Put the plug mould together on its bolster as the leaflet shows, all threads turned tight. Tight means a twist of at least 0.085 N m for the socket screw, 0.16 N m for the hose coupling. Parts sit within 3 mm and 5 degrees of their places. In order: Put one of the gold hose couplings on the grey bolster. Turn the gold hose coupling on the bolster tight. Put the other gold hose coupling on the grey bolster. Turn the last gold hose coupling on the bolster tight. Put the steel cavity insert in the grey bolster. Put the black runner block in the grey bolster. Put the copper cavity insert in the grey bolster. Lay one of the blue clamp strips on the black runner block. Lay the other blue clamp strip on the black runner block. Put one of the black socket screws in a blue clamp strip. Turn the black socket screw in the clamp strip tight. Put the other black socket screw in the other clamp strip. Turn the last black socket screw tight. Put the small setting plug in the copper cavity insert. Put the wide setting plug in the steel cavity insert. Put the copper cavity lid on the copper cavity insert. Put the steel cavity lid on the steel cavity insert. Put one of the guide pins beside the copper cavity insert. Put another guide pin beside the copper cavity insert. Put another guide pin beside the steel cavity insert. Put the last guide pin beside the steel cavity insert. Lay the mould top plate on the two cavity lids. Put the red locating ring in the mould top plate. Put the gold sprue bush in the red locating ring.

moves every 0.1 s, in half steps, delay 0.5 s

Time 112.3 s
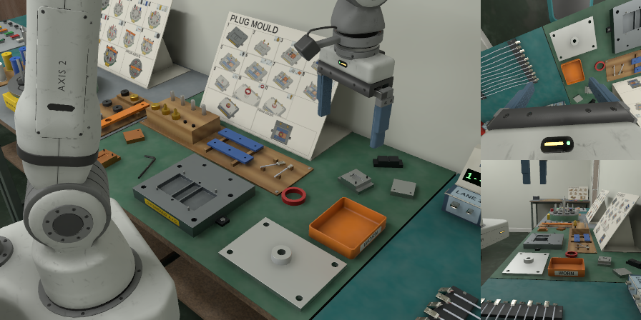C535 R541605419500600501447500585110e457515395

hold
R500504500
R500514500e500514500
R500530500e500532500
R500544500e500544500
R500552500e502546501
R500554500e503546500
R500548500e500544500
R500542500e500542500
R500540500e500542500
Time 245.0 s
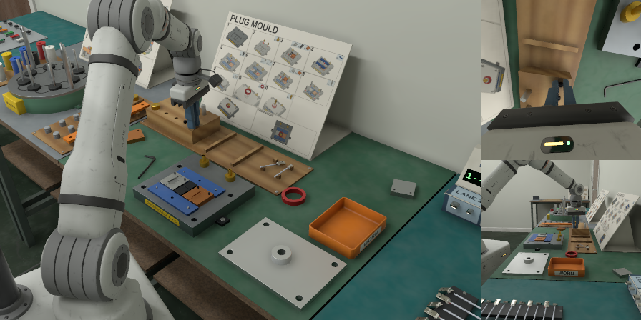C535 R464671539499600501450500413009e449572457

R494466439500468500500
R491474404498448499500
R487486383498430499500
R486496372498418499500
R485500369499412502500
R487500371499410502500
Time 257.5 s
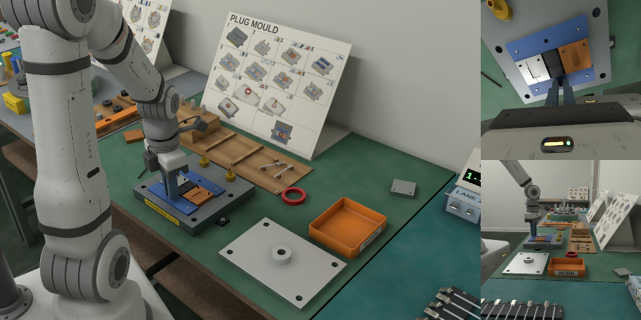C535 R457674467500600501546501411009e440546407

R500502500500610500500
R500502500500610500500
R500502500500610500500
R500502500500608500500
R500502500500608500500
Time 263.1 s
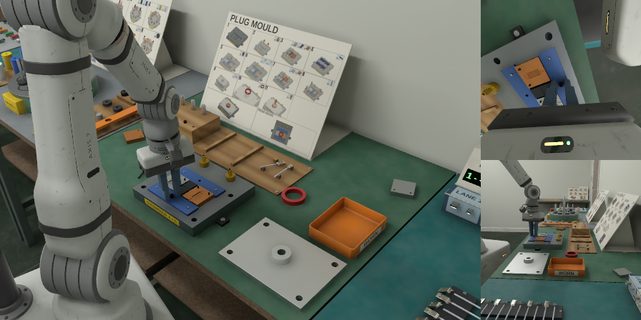C535 R457674467500600501417500444015e440546407

R500500500500392500500
R500500500500392500500
R500500500500392500500
R500498500500398500500
R500498500500434500500
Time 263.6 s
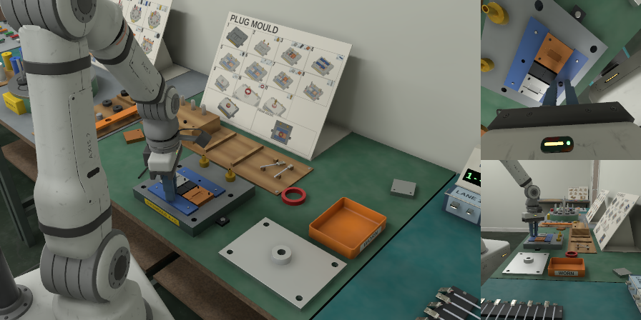C535 R457674467500600501499501400015e440546407

hold
R500500500500496500500
hold
R500500500500500500485
hold
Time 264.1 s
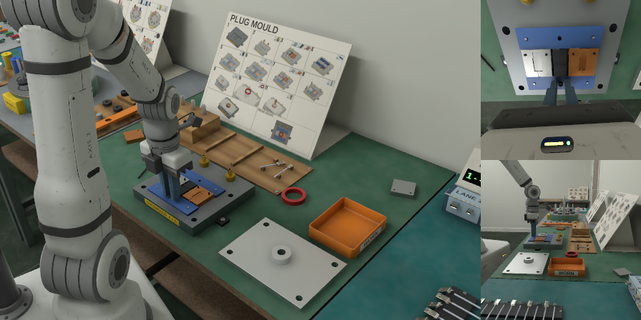C535 R457674467500600500581500442015e440546407

hold
hold
hold
hold
R500500500500508500500
R500500500500544500500
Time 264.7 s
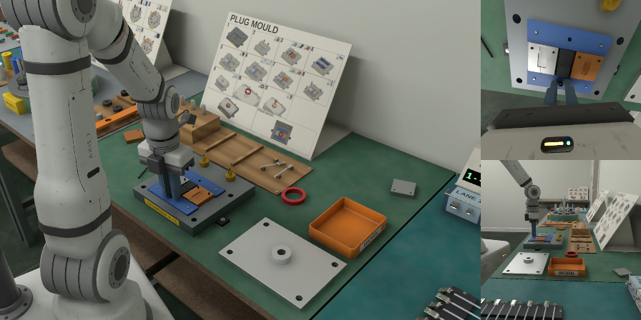C535 R457674467500600500587500452013e440546407

R500500500500582500500
R500500500501604498500
R500500500501608498500
R500500500500608500500
R500500500500608500500
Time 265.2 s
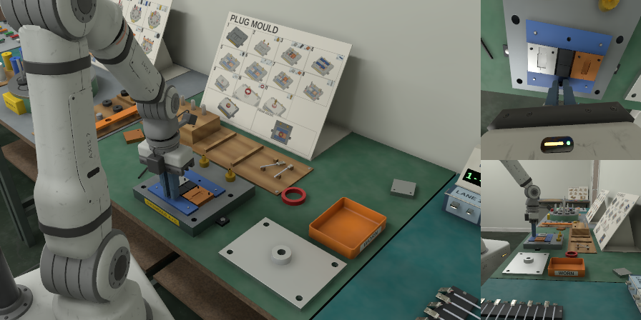C535 R457674467500600500585500447009e440546407

R500500500500608500500
R500500500500608500500
R500500500500608500500
R500500500500608500500
R500500500500608500500
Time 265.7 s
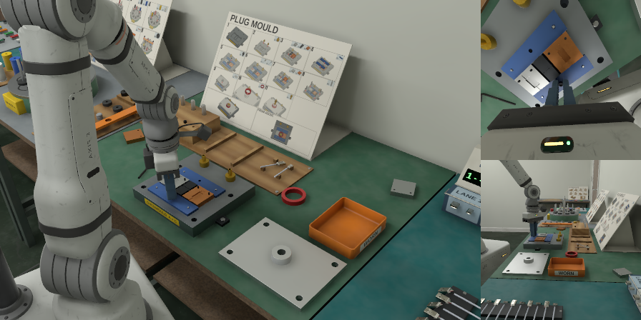C535 R457674467500600501509501400009e440546407

R500500500500608500500
R500500500500608500500
R500500500500608500500
R500500500501608498500
R500500500501608498500
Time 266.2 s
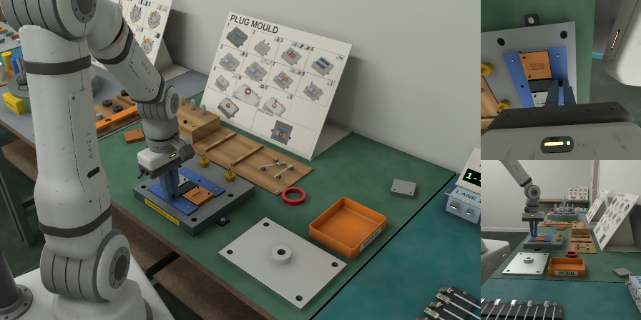C535 R457674467500600500423500437009e440546407

R500500500500608500500
R500500500500608500500
R500500500500608500500
R500500500501608498500
R500500500500610500500
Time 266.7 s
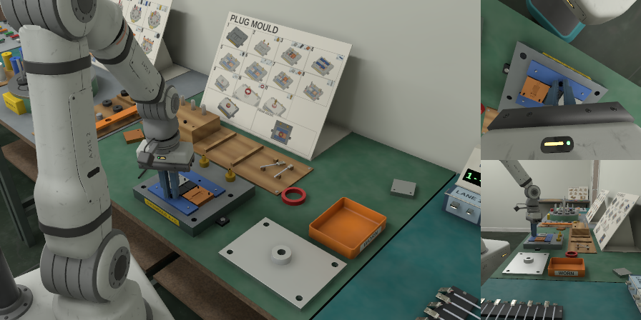C535 R457674467500600500404500528009e440546407

R500500500500610500500
R500500500502608501500
R500500500501608498500
R500500500500608500500
R500500500500608500500
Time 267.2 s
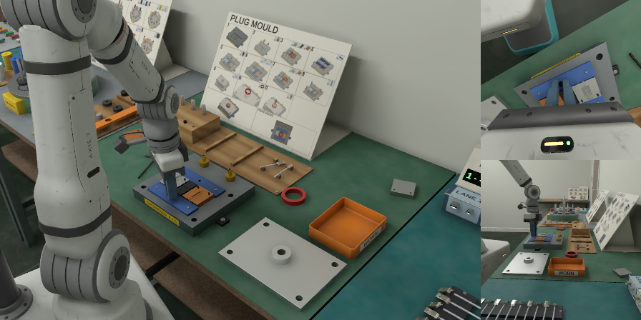C535 R457674467500600500469500595009e440546407

R500500500500608500500
R500500500500608500500
R500500500500608500500
R500500500500602500500
R500500500500566500500
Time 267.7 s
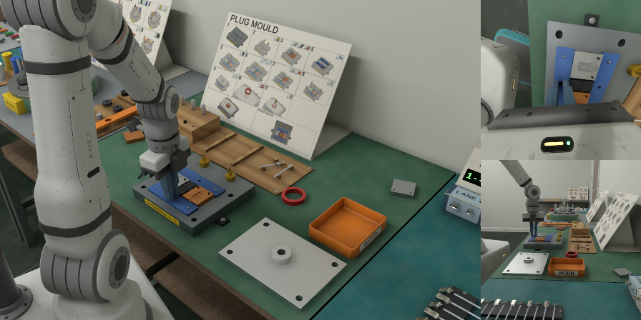C535 R457674467500600500562500579009e440546407

hold
hold
hold
R500500500500500500510
R500500500500500500506
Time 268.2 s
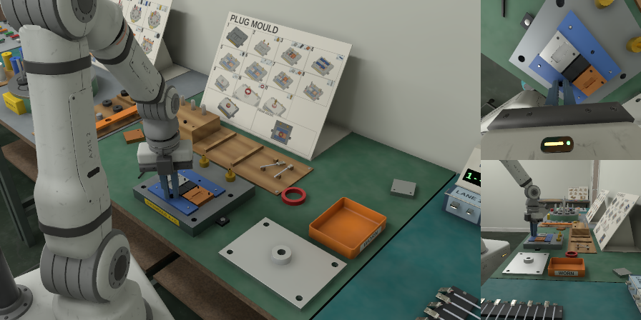C535 R457674467500600500600500498009e440546407

hold
hold
hold
hold
R500500500500476500500
R500500500500436500500
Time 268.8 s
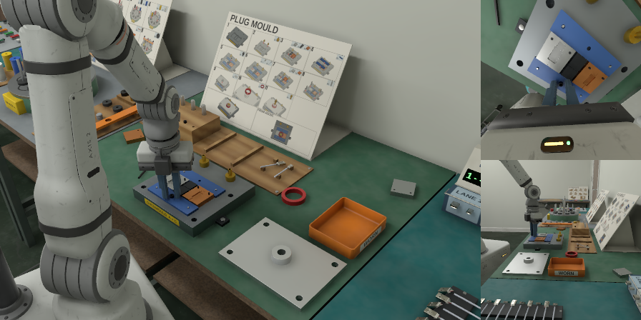C535 R457674467500600500600500493019e440546407

R500500500500404500500
R500500500500394500500
R500500500500392500500
R500500500500392500500
R500500500500392500500
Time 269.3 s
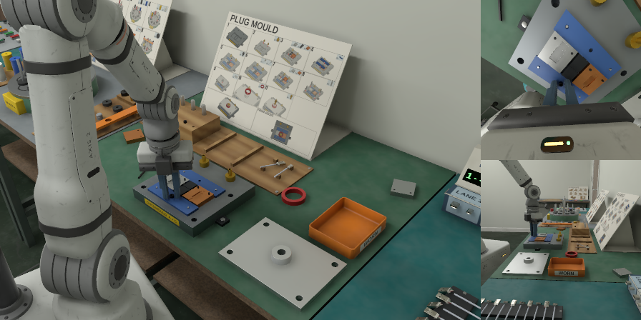C535 R457674467500600500600500505015e440546407

R500500500500392500500
R500500500500392500500
R500500500499392502500
R500500500499392502500
R500500500500392500500
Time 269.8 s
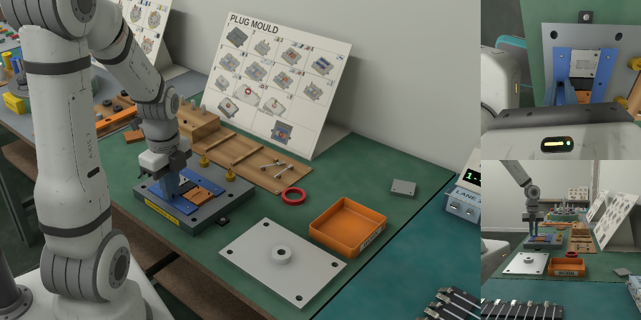C535 R457674467500600501545499589015e440546407

R500500500500392500500
R500498500500390500500
R500498500500390500500
R498500499500392500500
R498500499500392500500
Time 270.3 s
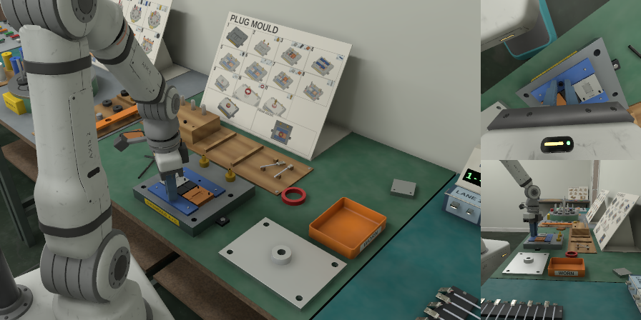C535 R457674467500600501461499592015e440546407

R500500500500392500500
R500500500500392500500
R500500500500392500500
R500500500500392500500
R500498500501392498500
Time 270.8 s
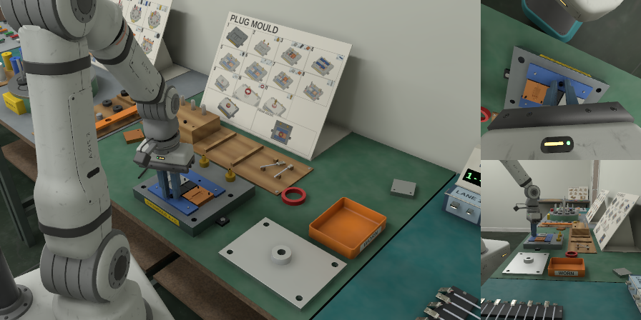C535 R457674467500600501402499519015e440546407

R500500500500392500500
R500500500500392500500
R502500501500392500500
R501498498500392500500
R501498498500392500500
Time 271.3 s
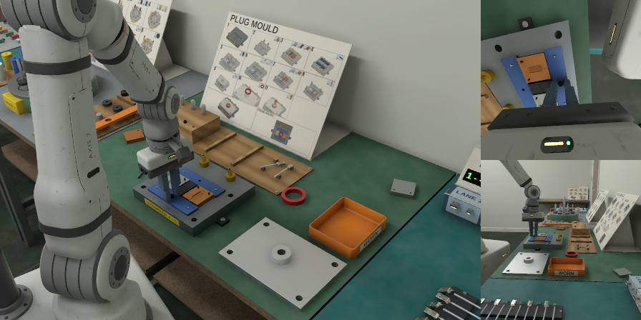C535 R457674467499600501429500429015e440546407

R500500500500392500500
R500500500500392500500
R500500500500392500500
R500500500500414500500
R500500500500456500500
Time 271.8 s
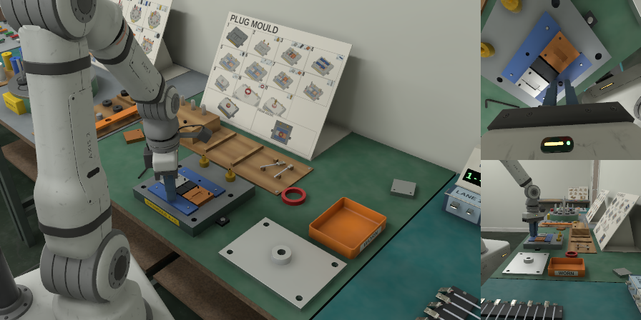C535 R457674467500600500518500402015e440546407

hold
hold
R500500500500500500485
hold
hold
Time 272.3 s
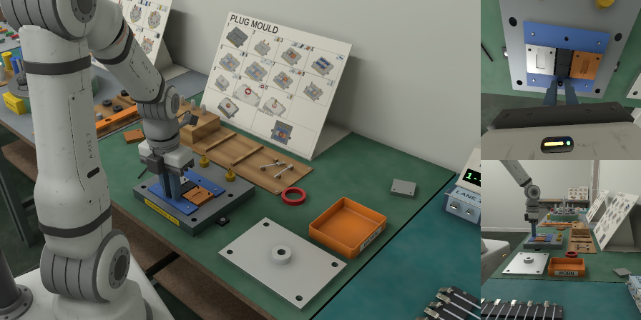C535 R457674467500600500587500450015e440546407

hold
R500500500500508500500
R500500500500544500500
R500500500500582500500
R500500500501604498500
R500500500501608498500
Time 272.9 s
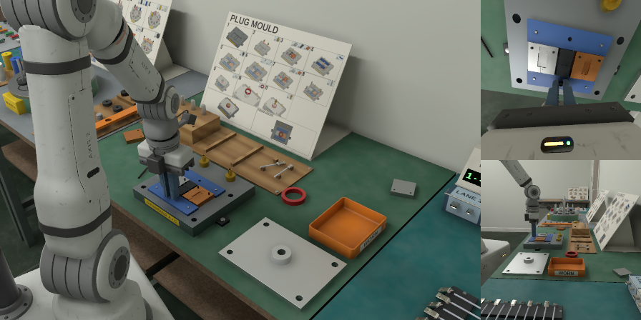C535 R457674467500600500587500451008e440546407

R500500500500608500500
R501500498500608500500
R501500498500608500500
R501500498500608500500
R501500498500608500500
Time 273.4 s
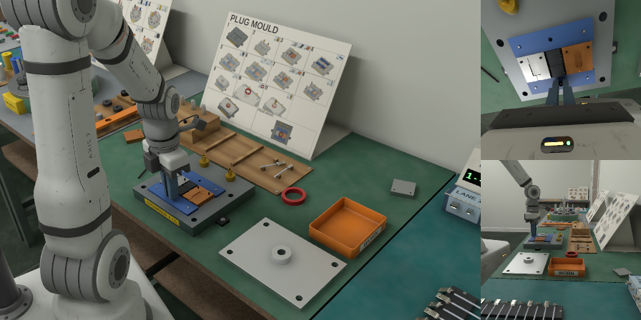C535 R457674467500600501554501416008e440546407

R501500498500608500500
R501500498500608500500
R501500498500608500500
R501500498500608500500
R500500500500608500500
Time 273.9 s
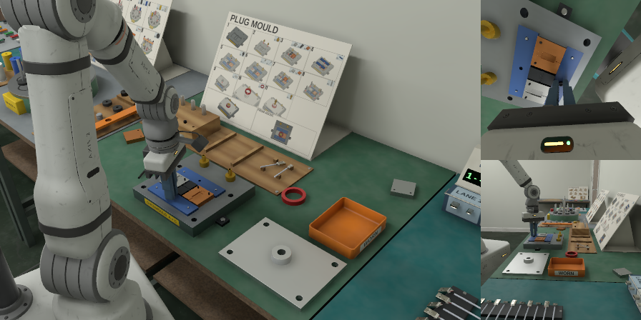C535 R457674467500600501461501408008e440546407

R500500500500608500500
R500500500500610500500
R500500500500610500500
R500500500500608500500
R500500500500608500500
